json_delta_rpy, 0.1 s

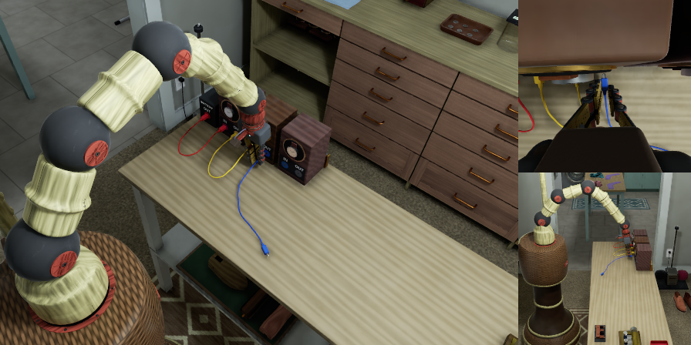R 665 223 57, 16 4 -99, 28 -96 0, 13. Base. Camera 88 -568 1127, 39 52 -76, 83 -55 4

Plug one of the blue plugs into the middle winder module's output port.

{"arm": {"position": {"x": 4.4, "y": 2.3, "z": 1.5}, "grip": 0.00}}
